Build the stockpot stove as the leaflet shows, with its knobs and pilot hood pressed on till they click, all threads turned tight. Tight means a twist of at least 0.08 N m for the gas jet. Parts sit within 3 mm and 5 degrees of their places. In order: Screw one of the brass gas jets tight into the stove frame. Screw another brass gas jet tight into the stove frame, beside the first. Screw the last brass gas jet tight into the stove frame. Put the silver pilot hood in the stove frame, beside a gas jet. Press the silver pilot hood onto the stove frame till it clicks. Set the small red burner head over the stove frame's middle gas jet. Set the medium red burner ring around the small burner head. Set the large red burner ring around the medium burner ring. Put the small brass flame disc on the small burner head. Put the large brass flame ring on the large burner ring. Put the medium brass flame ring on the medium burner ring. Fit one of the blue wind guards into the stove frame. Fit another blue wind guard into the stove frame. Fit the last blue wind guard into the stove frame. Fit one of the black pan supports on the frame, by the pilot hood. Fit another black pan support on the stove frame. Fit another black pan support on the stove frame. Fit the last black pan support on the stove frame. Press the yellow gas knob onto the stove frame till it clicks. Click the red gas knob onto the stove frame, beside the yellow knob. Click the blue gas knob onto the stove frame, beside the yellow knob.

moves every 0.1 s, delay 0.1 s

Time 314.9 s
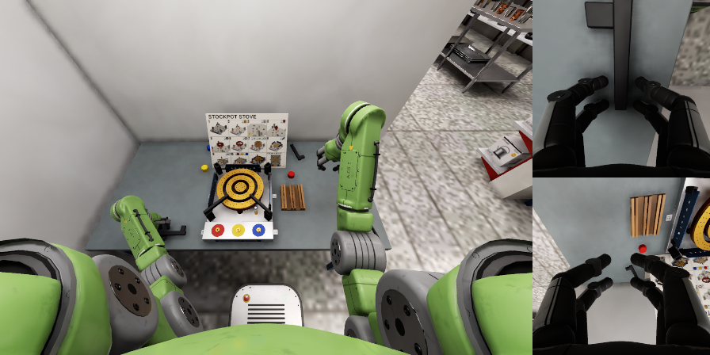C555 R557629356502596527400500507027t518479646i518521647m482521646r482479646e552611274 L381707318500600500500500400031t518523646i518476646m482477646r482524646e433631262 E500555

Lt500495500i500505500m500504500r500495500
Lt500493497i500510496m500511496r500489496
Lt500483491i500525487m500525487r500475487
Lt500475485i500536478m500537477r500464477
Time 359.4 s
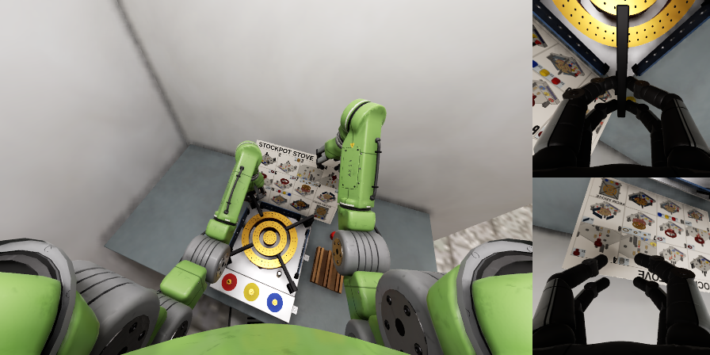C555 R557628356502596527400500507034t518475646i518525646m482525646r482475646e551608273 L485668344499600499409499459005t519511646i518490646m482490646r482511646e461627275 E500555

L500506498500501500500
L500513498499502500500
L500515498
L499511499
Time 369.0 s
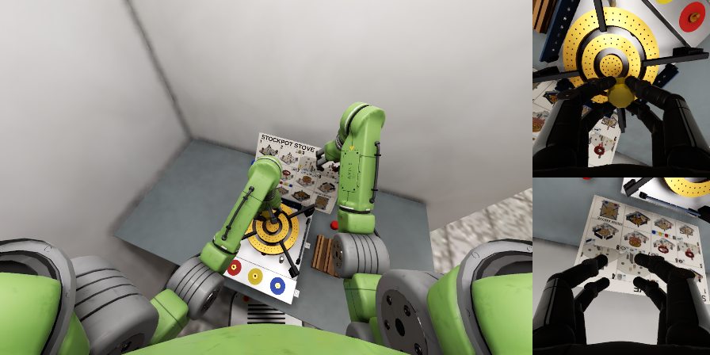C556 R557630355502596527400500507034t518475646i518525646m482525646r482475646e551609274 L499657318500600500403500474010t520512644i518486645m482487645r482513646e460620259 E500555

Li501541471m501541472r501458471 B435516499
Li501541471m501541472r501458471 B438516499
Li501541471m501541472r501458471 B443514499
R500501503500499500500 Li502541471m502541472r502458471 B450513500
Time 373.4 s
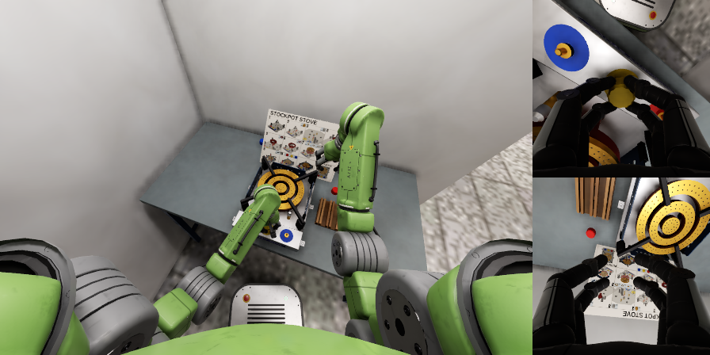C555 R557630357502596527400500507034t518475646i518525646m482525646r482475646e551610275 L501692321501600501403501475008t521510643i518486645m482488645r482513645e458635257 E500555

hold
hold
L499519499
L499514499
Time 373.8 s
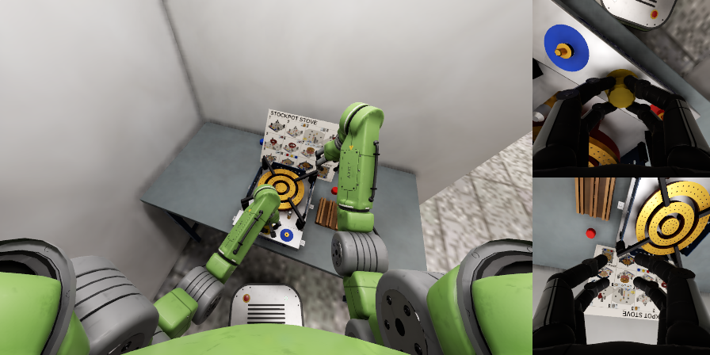C555 R557630357502596527400500507034t518475646i518525646m482525646r482475646e552610276 L501692322501600502403502475009t521510643i518486644m482488644r482513645e459635258 E500555

L499508499
L499502499
L499498499
L499497499
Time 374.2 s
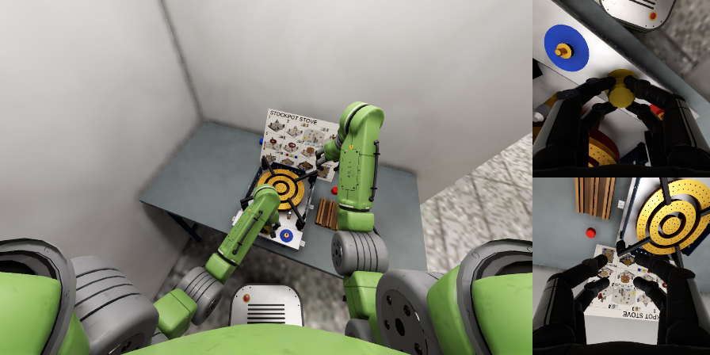C555 R557630357502596527400500507034t518475646i518525646m482525646r482475646e551609274 L500691320501600500403501474008t521510643i518486645m482488645r482513645e458634255 E500555

hold
hold
hold
Rt501497500i500503500m500503500r500497500 Lt498469479i500547463m500546463r500452461
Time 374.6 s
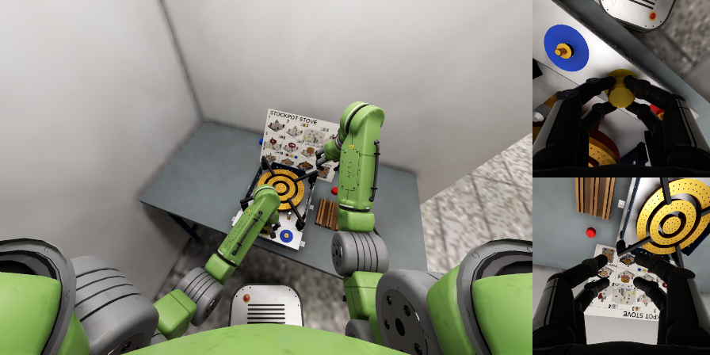C555 R557630356502596527400500507034t518475646i518525646m482525646r482475646e551609273 L500692320501600500403501474008t521510643i518486645m482488645r482513645e457634255 E500555

Rt501492500i500508500m500508500r500492500 Lt499488494i500520491m500519491r500480491
Lt500501500i500500501m500499500r500501500
Rt500495500 Lt500501500i500499500
Lt499501500i500499500m500499500r500501500
Rm500501500 Lt499501499i500499499m500499499r500501499
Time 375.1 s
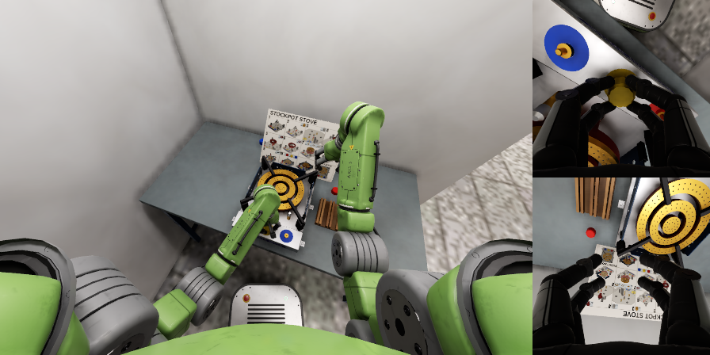C555 R557630356502596527400500507049t519467646i518533646m482532647r482467646e551609273 L500691320500600500403500474014t522512644i518483646m482485646r482515646e458634255 E500555

Lt499506501i500495500m500493500r500507500
Lt498516502i500488500m500486500r500515500
L500499499t498519502i500487500m500484500
Lt498512502i500492501m500491501r500508501
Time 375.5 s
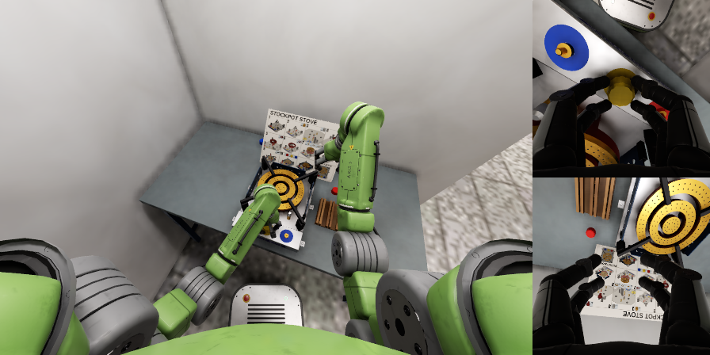C555 R557630356502596527400500507050t519467646i518533646m482533647r482467646e551609273 L500691320500600500403500474032t520523645i518475646m482476646r482525646e458634255 E500555

Lt499502501i500498500m500497501r500502500
Lm500501501
Li500501500
hold
R500501499 L499498499
R506511502499499500500 L499488499
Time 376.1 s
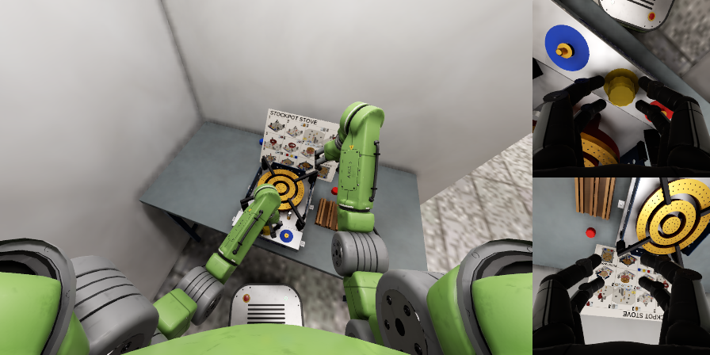C555 R557630356502596527400500507050t519467646i518533646m482533647r482467646e551609273 L500691320500600500403500474042t519529646i518471646m482471647r482529646e458634255 E500555

R513524506497497499500 L497477501
R522539511494495499500 L486469508502502500500
R528550514493494499500 L473465517504503500500
R532555516493494499500 L463461523505504501500
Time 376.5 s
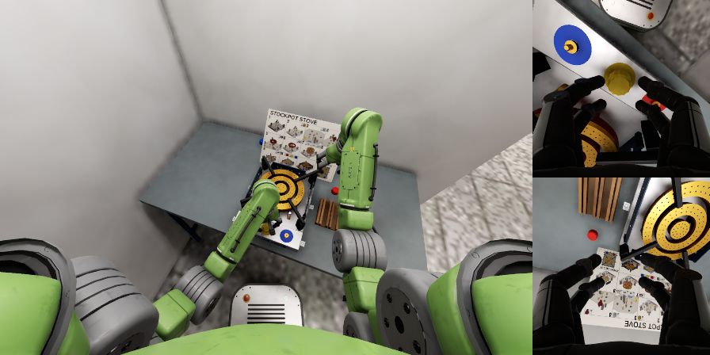C555 R562640359501597522400501503050t519467646i518533646m482533647r482467646e553612277 L498683321500600501403500475042t519529646i518471646m482471647r482529646e458632256 E500555

R532556516493494499500 L458458526505504501500
R532556516493494499500 L455457527506504501500
R532557515494494499500 L454457527506504502500
R532556515494493500500 L454457527506504502500
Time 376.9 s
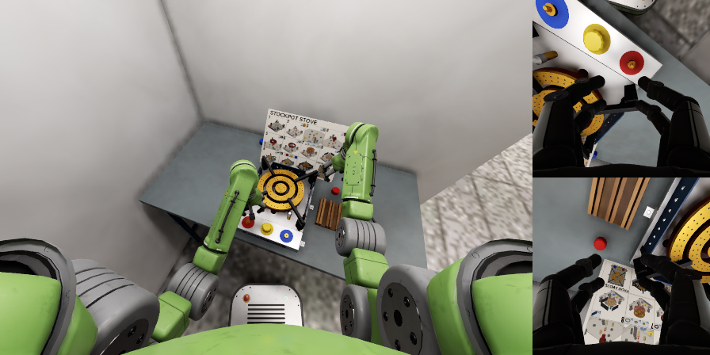C555 R575663366500599511400501494050t519467646i518533646m482533647r482467646e558617285 L482666332500600509402502481042t519529646i518471646m482471647r482529646e455628257 E500555

R530553515494493500500 L455456527506504502500e495482518
R524543512495495499500e510497519 L455456527507504502500e494476517
R517531508497497499500e511493521 L455457527507504502500e492475518
R509516504e506496511 L455457526506504502500e491474520
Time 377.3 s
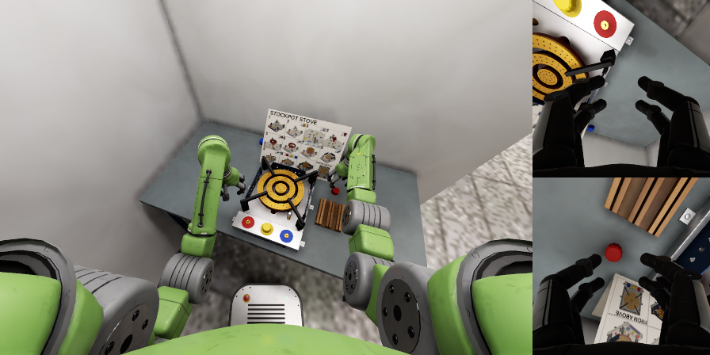C556 R587685371500600501401500485050t519467646i518533646m482533647r482467646e565616297 L463648343499598518401502487042t519529646i518471646m482471647r482529646e453621263 E500555

Re502500504 L457458525506504502500e490476523
L465466520505503502500
L474476514504502501500
R500499499 L486487507503501501500
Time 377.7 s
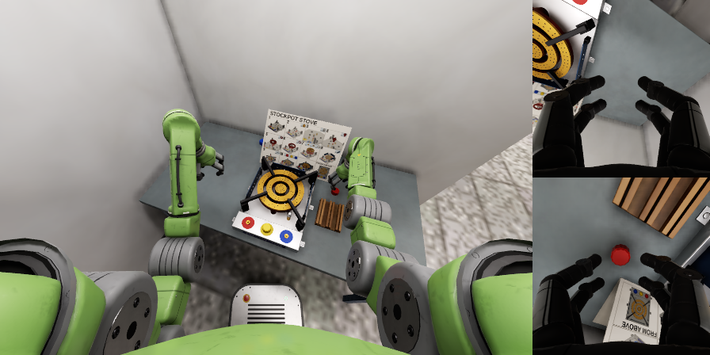C556 R590690373500600500401500484050t519467646i518533646m482533647r482467646e567616299 L446633354499597525400500492042t519529646i518471646m482471647r482529646e449612272 E500555

hold
L501499499
hold
R499501499500499500500
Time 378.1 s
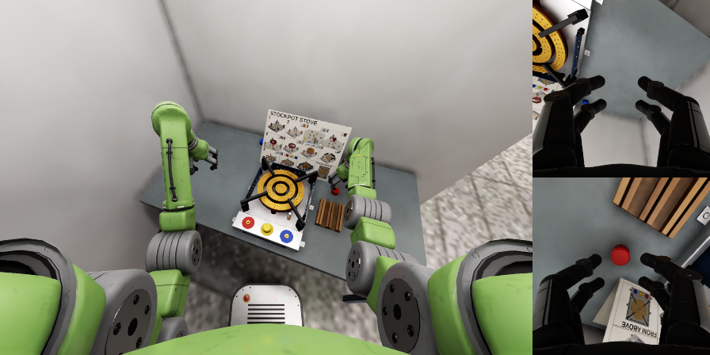C556 R590690373500600500401500484050t519467646i518533646m482533647r482467646e567616299 L443630356498596528400500494042t519529646i518471646m482471647r482529646e448610274 E500555

R499510499
R500520499
R500527499
R500528499
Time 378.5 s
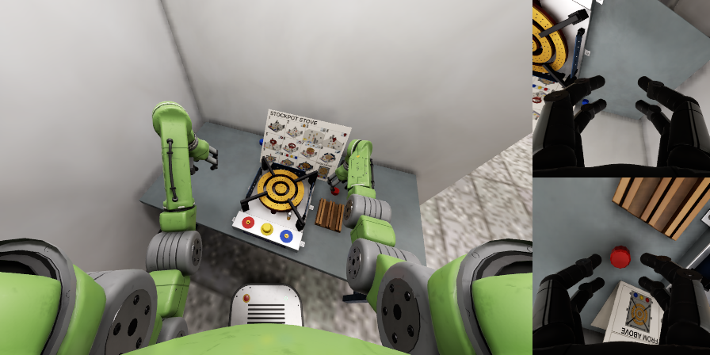C555 R590694373500600500402500483050t519467646i518533646m482533647r482467646e567616301 L443629356498596528400500493042t519529646i518471646m482471647r482529646e448610274 E500555

R500523499
R500516499
R500507499
hold
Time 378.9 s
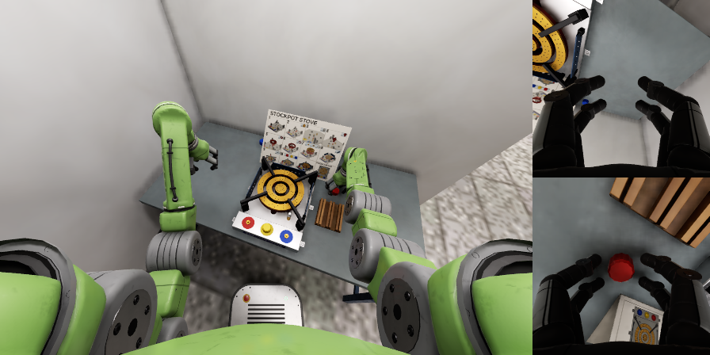C556 R590704373500600500401500483050t519467646i518533646m482533647r482467646e568616303 L443630356498596528400500493042t519529646i518471646m482471647r482529646e448610273 E500555

R499499498
R499499498
hold
hold
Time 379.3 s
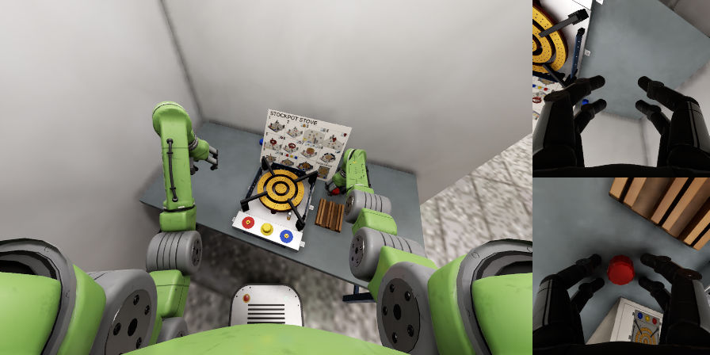C556 R590705373500600500401500483050t519467646i518533646m482533647r482467646e568616303 L443629356498596528400500493042t519529646i518471646m482471647r482529646e448610274 E500555

hold
R499498498
hold
hold
hold
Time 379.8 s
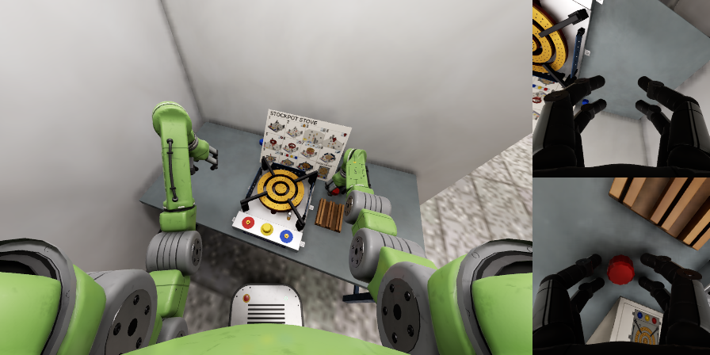C556 R590705373500600500401500483050t519467646i518533646m482533647r482467646e568616303 L443629356498596528400500493042t519529646i518471646m482471647r482529646e448610274 E500555

Rt500505500i500495500m500494500r500505500
Rt500511500i500489500m500489500r500511500
Rt500512500i500488500m500488500r500512500
Rt500512500i500488500m500488500r500512500
Rt500512500i500488500m500488500r500512500
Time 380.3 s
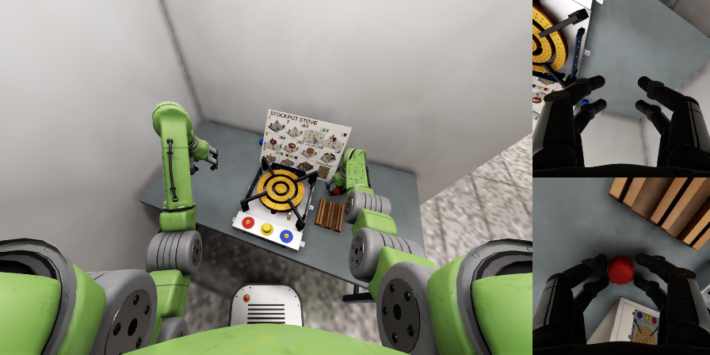C556 R590705373500600500401500483036t519475647i518526646m482526647r482473646e568616303 L443630356498596528400500493042t519529646i518471646m482471647r482529646e448610274 E500555

Rt500505500i500494500m500495500r500506500
Rt500508496i500487495m500486494r500513495
Rt500520489i500471484m500470483r500529484
Rt500530482i500459472m500458471r500542472
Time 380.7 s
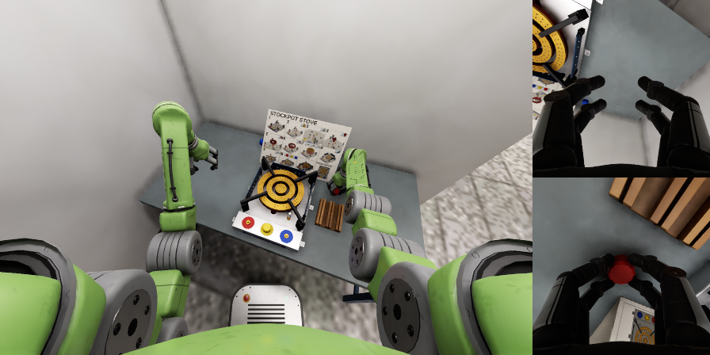C556 R590705373500600500401500483016t519485647i518516647m482516647r482484647e568616303 L443629356498596528400500493042t519529646i518471646m482471647r482529646e448610274 E500555

hold
R499492499
R498482498t497523485
R490470494
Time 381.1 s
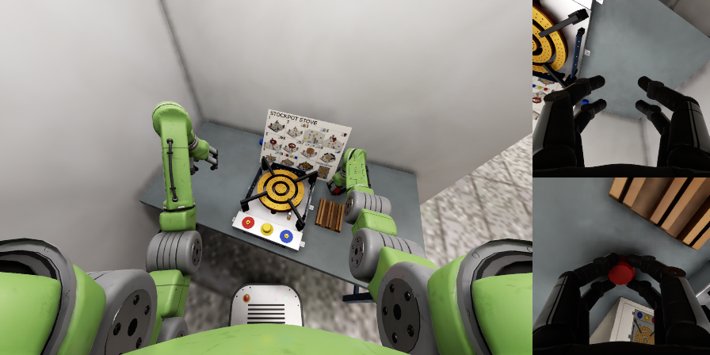C556 R590705373500600500401500483007t521491643i518513645m482513645r482485645e568616303 L443630356498596528400500493042t519529646i518471646m482471647r482529646e448610274 E500555

R475461488
R463454484500501500500
R457450481
R453451480499501500500
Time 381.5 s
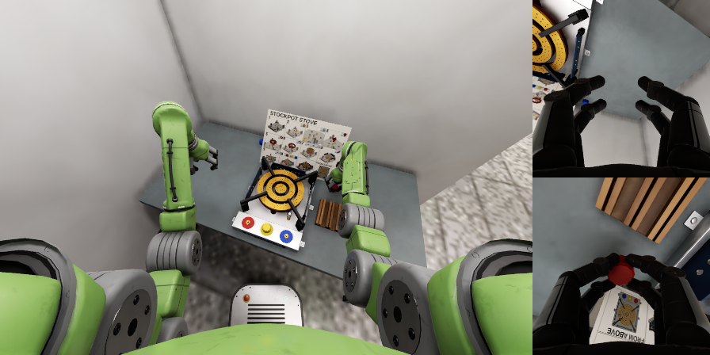C556 R582690369500600501401501483006t521491643i518513645m482514645r482485645e562621294 L443629356498596528400500493042t519529646i518471646m482471647r482529646e448610273 E500555

R450455479
R445463478499502501500
R441473476499502501500
R437484473
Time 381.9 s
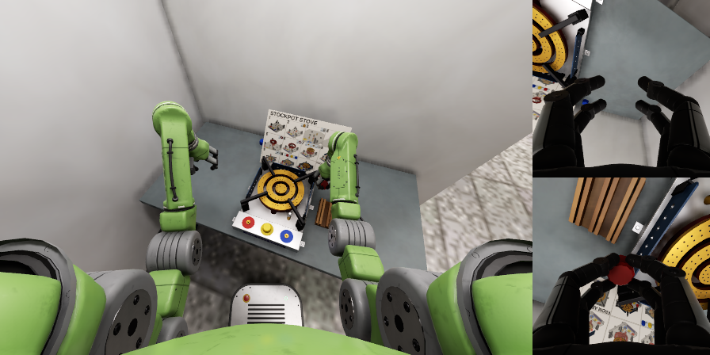C555 R562671361501600501401501485006t521491643i518513645m482514645r482485645e553621284 L443630357498596528400500493042t519529646i518471646m482471647r482529646e448610274 E500555

R435493472499501501500
R434498472499502501500
R435500472499502500500
R435502473499502500500
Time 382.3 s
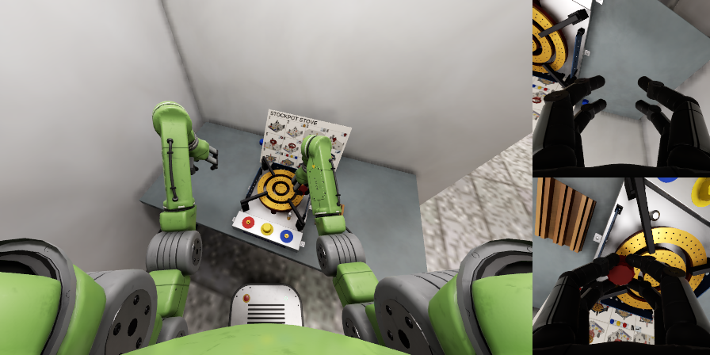C555 R536667351500600501401500487006t521491643i518513645m482514645r482485645e545623275 L443630357498596528400500493042t519529646i518471646m482471647r482529646e448610274 E500555

R435505473499502501500
R436510473
R437516473500501501500
R439523473500502501500
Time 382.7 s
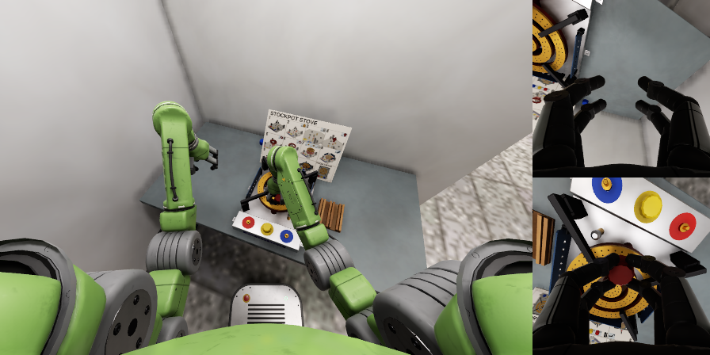C555 R509669340501600500401501490006t521491643i518513645m482514645r482485645e538626271 L443630357498596528400500493042t519529646i518471646m482471647r482529646e449610274 E500555

R442528474
R450527478500501501500
R460521483500501501500
R475514489
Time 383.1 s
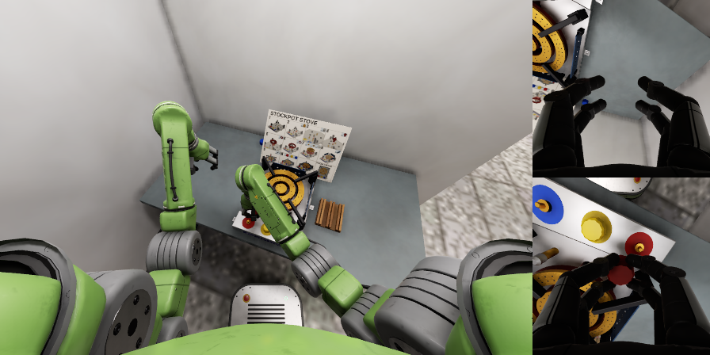C555 R488678331501600500400501492006t521491643i518513645m482514645r482485645e531631269 L443630357498596528400500493042t519529646i518471646m482471647r482529646e449610274 E500555

R489507494
hold
hold
hold
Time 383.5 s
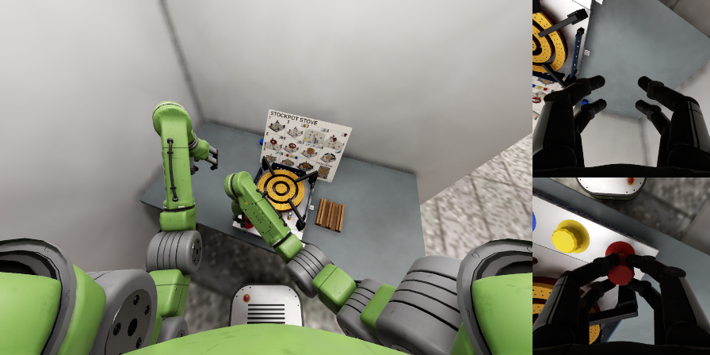C555 R479683327501600500400501493006t521491643i518513645m482514645r482485645e529632268 L443630357498596528400500493042t519529646i518471646m482471647r482529646e449610274 E500555

hold
hold
R501500500
R502500500
hold
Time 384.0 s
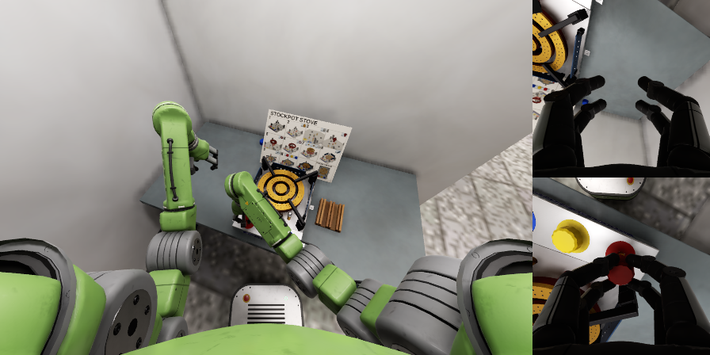C555 R479683327500600500400500493006t521491643i518513645m482514645r482485645e529632268 L443630357498596528400500493042t519529646i518471646m482471647r482529646e449610274 E500555

hold
hold
R500509498
R500519498
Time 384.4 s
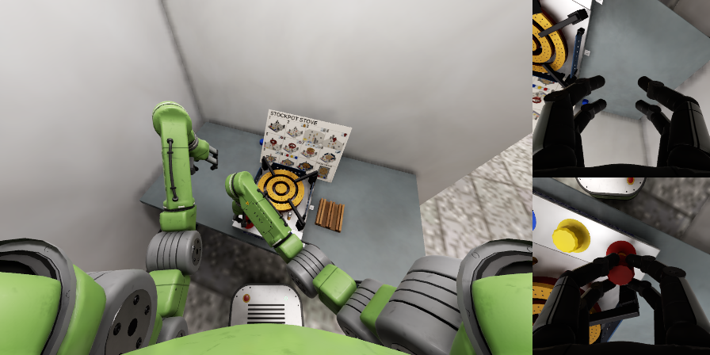C555 R480684327500600500400500493006t521491643i518513645m482514645r482485645e529632268 L443630357498596528400500493042t519529646i518471646m482471647r482529646e449610274 E500555

R501521499
R501515500
R501508499
hold
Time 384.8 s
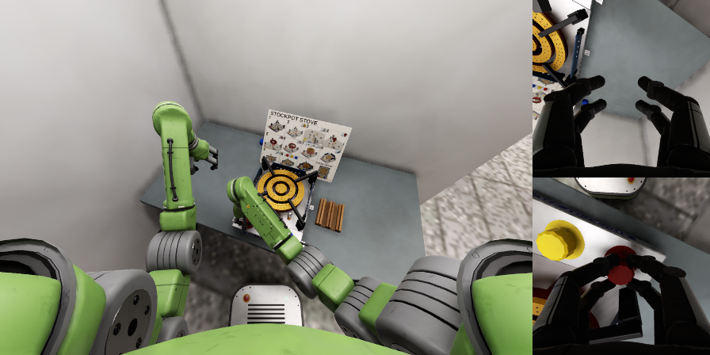C555 R480691327500600500400500493006t521491643i518513645m482514645r482485645e529634268 L443630357498596528400500493042t519529646i518471646m482471647r482529646e449610274 E500555

hold
R501505499t497527482i500456467m500455466r500546466
R501511499t497535472i500448452m500448450r500553450
R501515499t497536470i500448449m500447447r500554447
R501520499 L500500500
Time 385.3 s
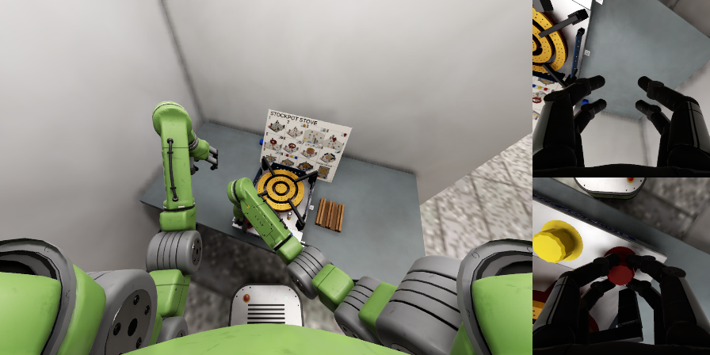C555 R479692327500600500400500493006t521491643i518513644m482513645r482485645e529634268 L443630357498596528400500493042t519529646i518471646m482471647r482529646e449610274 E500555

R501520500i500448449r500555447
hold
hold
R502514500
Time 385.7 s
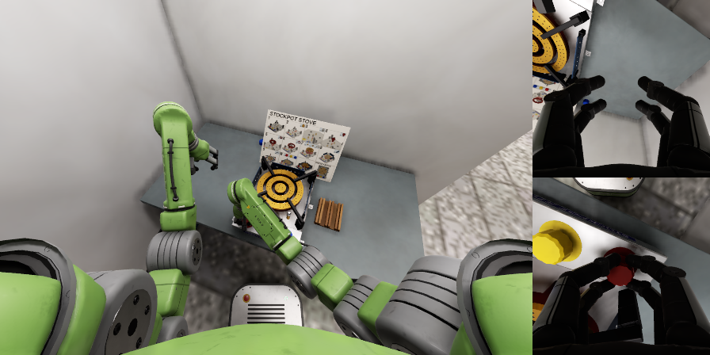C555 R478693329499600502400499493004t521493642i518513644m482513644r482484644e528634271 L443629358498596528400500493042t519529646i518471646m482471647r482529646e448611277 E500555

R502508500
R502502500
R501497500
R501496500
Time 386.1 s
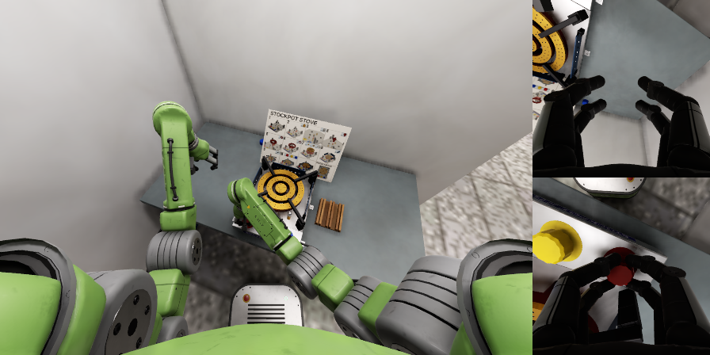C555 R479692328500600501400500493003t521493642i518513644m482513644r482484644e529634269 L443630357498596528400500493042t519529646i518471646m482471647r482529646e449611275 E500555

hold
hold
hold
Rt496533473i500448450m500448449r500555449 Lt500503500i500497500m500497500r500503500
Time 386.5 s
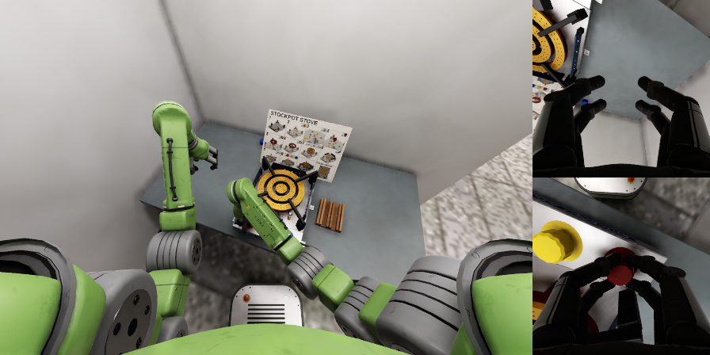C555 R480692327500600500400500493003t522494641i518513644m482513644r482484645e529634268 L443629357498596528400500493042t519529646i518471646m482471647r482529646e449610274 E500555

Rt497524483i500457467m500457467r500546466 Lt500504500i500496500m500496500r500504500
Rt498501499i500486493m500486493r500517493
Rt498480505i500513502m500513502r500490502
Rt497475505i500518502m500518502r500486502
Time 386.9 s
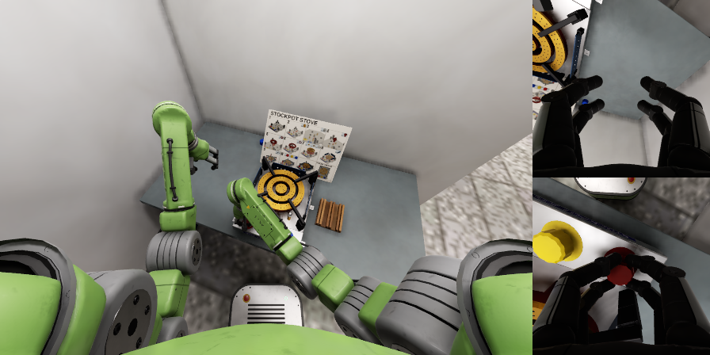C555 R480692327500600500400500493003t522494641i518513644m482513645r482484645e529634268 L443630357498596528400500493049t519532646i518467646m482468647r482532646e449610274 E500555

Rt497472506i500520503m500519502r500485502
Rt498487502i500511501m500510501r500491501
Rt499499500i500502500m500502500r500498500
R501498499t500504500 L500501499500501500500
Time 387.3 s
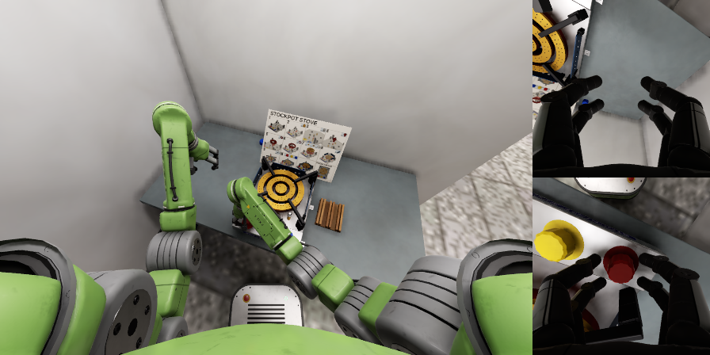C555 R479691327500600500400500493049t518466647i518531647m482531647r482470647e529634268 L443630357498596528400500493050t519533646i518467646m482467647r482533646e449610274 E500555

R501489498i500498500 L500510499498509502500e500502500
R503478499t500502500e500496500 L501521499496519504500e499506500
R516470505502501500500e506497500 L501534499495530506500
R533468511503502500500e512497498 L501545499494539506500
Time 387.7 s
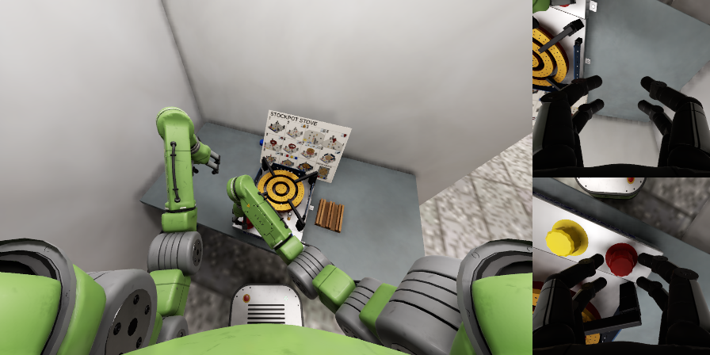C555 R480686327500600501400500493043t518470647i518529647m482530646r482470647e529633268 L443636357499597524401496512050t519533646i518467646m482467647r482533646e449612274 E500555

R544465516504502500500e516494498 L501549500494544506500
R551463517505502499500e517492498 L501551500494546505500
R554462518505503499500e516489498 L501551500494547504500
R553461518505503499500 L500550499495547503500
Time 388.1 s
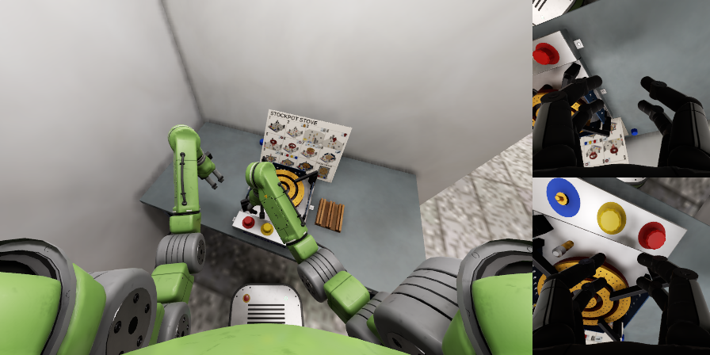C555 R499671334500600507400500496043t518471647i518529647m482530646r482470647e535631266 L443657357504599513427494568050t519533646i518467646m482467647r482533646e448621276 E500555

R553462519505503499500 L500550499496546501500
R553462518505503499500 L500548499497543500500
R554462518505503499500 L500539499498536500500
R554462519506503499500 L500528499499526500500
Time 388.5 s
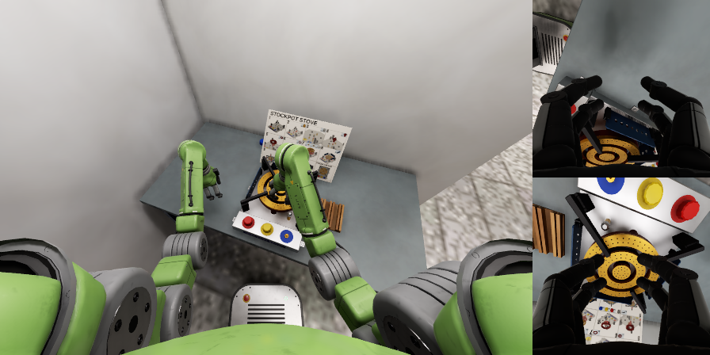C555 R517658341500599513400500500043t518471647i518529647m482530646r482470647e541626266 L443675357508600504475498597050t519533646i518467646m482467647r482533646e447629279 E500555

R554462519506502499500e512478508 L500514499499514500500e500504502
R553461518505502499500e512475510 L501504499500505500500e500503502
R552462517505503499500
R550464517505503499500
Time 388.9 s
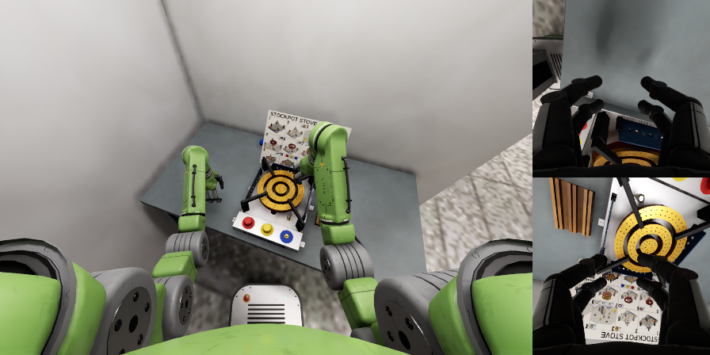C556 R539643349500598521400500503043t518471647i518529647m482530646r482470647e546618269 L443684356509600500500500600050t519533646i518467646m482467647r482533646e446631280 E500555

R541470514505502499500
R529478509504502499500
R515488504
hold
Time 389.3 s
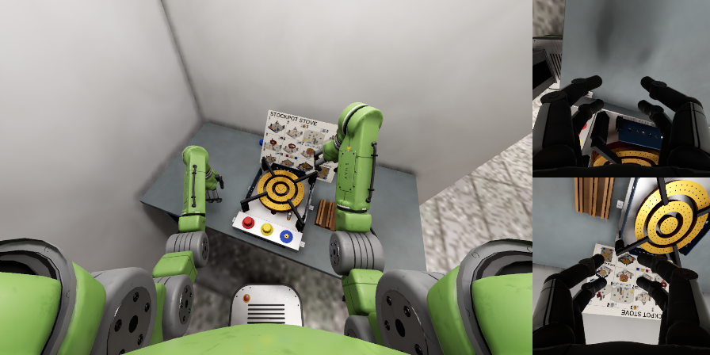C556 R557630356502596527400500507043t518471647i518529647m482530646r482470647e551612274 L443684356508600500500500600050t519533646i518467646m482467647r482533646e446632280 E500555

R500499499500500500500
hold
hold
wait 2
B502501499
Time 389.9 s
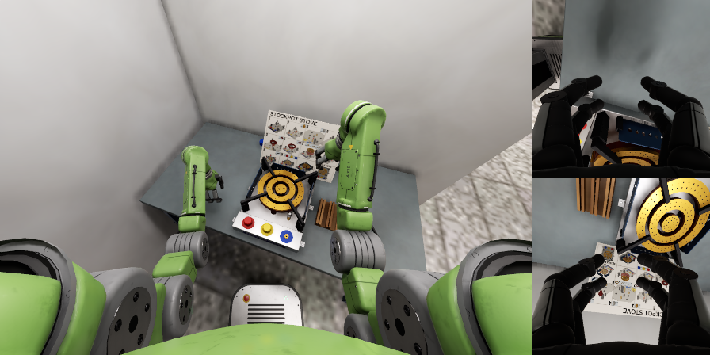C555 R557629356502596527400500507043t518471647i518529647m482530646r482470647e552612275 L443684357508600500500500600050t519533646i518467646m482467647r482533646e446632280 E500555

B507503495
B515505490
B524508484
B532511479
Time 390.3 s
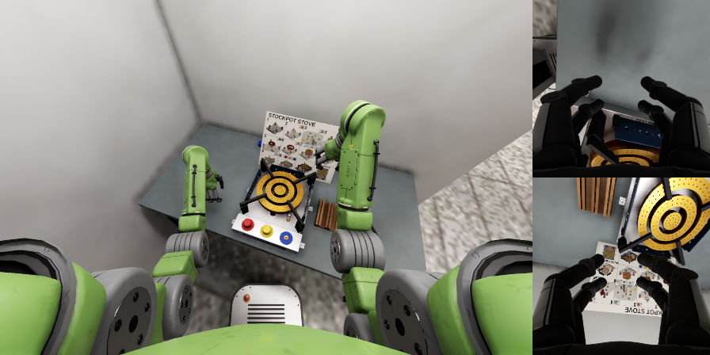C555 R557629357502596528400500507043t518471647i518529647m482530646r482470647e551612276 L443683358508600501500499600050t519533646i518467646m482467647r482533646e446632281 E500555

B539514474
B544515471
B549516468
B553517465
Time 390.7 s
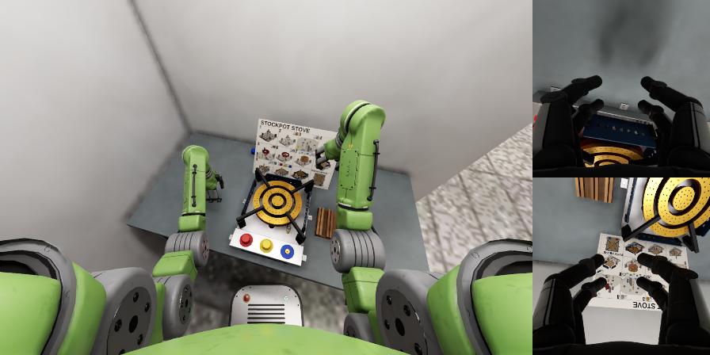C555 R557629357502596527400500507043t518471647i518529647m482530646r482470647e552612274 L443684357509600500500500600050t519533646i518467646m482467647r482533646e447632278 E500555

B556519463
B556519462
R500500499 B556519463
B555518464
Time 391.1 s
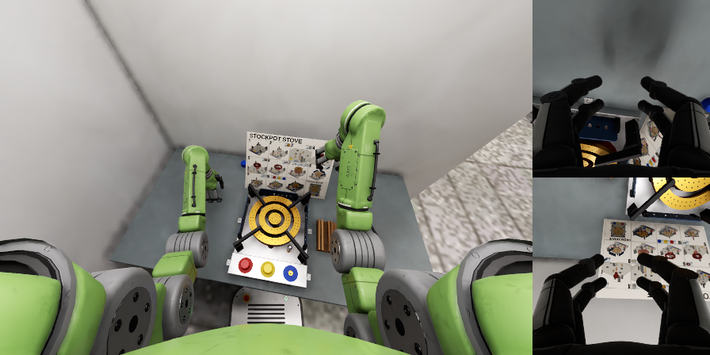C555 R557629357502596527400500507043t518471647i518529647m482530646r482470647e552612275 L443684357508600500500500600050t519533646i518467646m482467647r482533646e446632281 E500555

B553517465
B548516467
B543514471
Re500494498 Le500501502 B537513476
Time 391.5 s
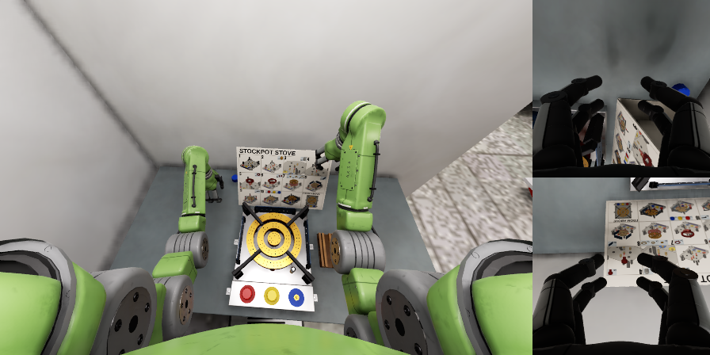C556 R557629356502596527400500507043t518471647i518529647m482530646r482470647e552612274 L443684356509600500500500600050t519533646i518467646m482467647r482533646e447632279 E500555

B530510480
B522508485
B514505491
hold
